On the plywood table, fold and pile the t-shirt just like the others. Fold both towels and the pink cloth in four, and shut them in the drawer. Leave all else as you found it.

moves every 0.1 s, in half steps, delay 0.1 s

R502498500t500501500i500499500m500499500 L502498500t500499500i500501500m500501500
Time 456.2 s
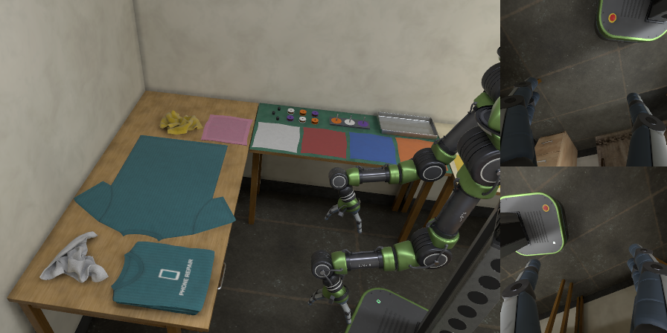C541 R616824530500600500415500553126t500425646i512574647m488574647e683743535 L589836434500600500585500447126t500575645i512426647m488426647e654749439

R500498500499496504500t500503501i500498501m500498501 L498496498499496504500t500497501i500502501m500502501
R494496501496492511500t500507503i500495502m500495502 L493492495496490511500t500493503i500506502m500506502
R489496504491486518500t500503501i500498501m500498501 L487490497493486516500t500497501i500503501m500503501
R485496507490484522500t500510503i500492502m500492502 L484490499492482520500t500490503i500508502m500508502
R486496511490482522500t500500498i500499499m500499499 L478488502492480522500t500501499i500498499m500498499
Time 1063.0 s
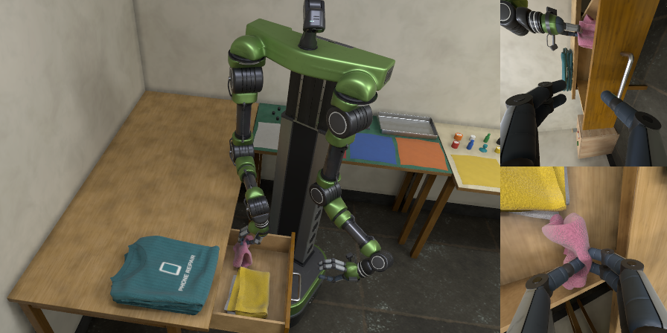C541 R512847517453588505412453509002t500494641i512514646m488512646e504787600 L588840478402517509517598498051t500534645i512467647m488467646e591787539

R533510503
R535514501499500496500
R535516501499500496500
R533518500499500496500
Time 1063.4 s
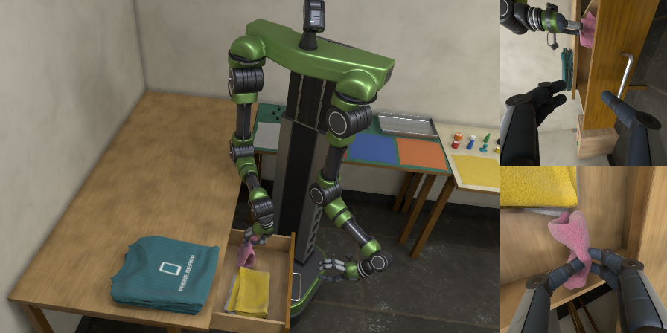C541 R518849517455589505411454509002t500494641i512514646m488512646e504787599 L588840478402517509517598498051t500534645i512467647m488467646e591787539

R531518500499500496500
R526520499499500494500
R524518497
R520518498499500496500
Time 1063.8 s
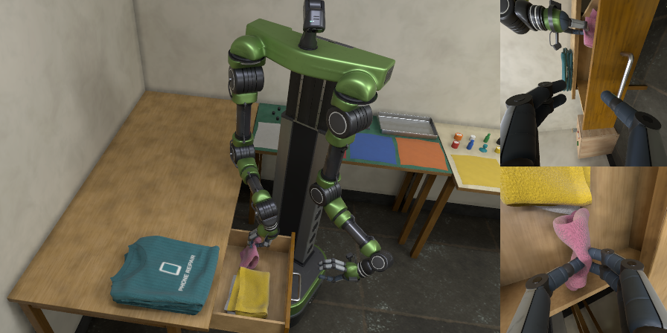C541 R522852517457590505410457509002t500494641i512514646m488512646e504787598 L588840478402517509517598498051t500534645i512467647m488467646e591787539

R516514499499500496500
R510510500
hold
hold
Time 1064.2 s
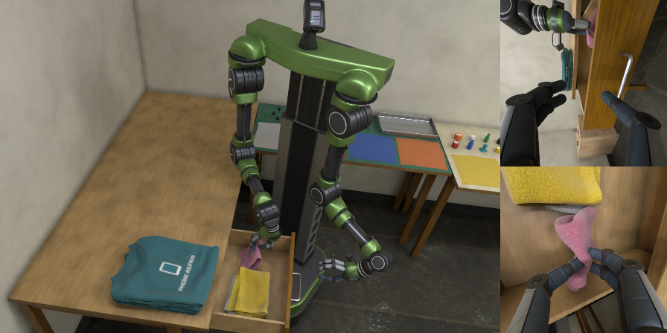C541 R525854516458591505410458510002t500494641i512514646m488512646e505787597 L588840478402517509517598498051t500534645i512467647m488467646e591787539

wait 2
R502502502
R508506500500500498500
R515512501499500496500
R518516500499500494500
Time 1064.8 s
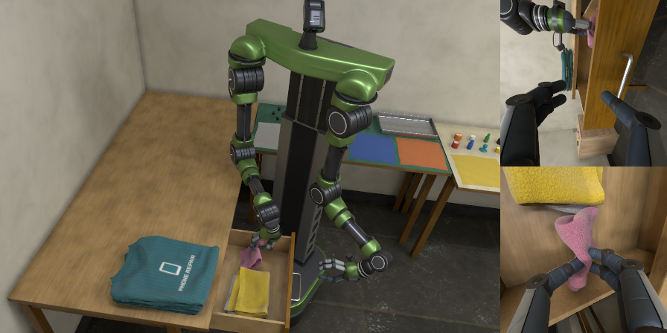C541 R526855516459591505409459510002t500494641i512514646m488512646e505787597 L588840478402517509517598498051t500534645i512467647m488467646e591787539

R520520500498500492500
R522522500498500492500
R522524500498500490500
R522526500500500490500
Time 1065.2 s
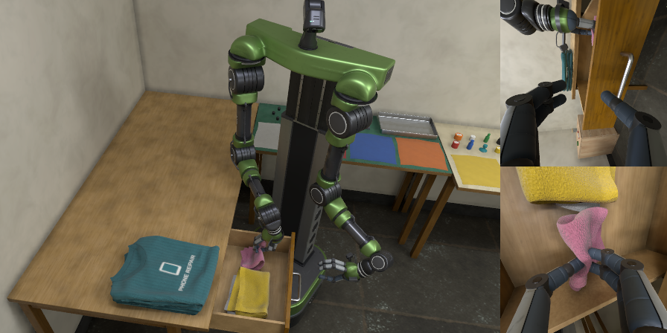C541 R529859516463593504408463510002t500493641i512514646m488512646e505787596 L588840478402517509517598498051t500534645i512467647m488467646e591787539

R522530500500500488500
R522532498499500486500
R520532498497500486500
R518532498497500486500
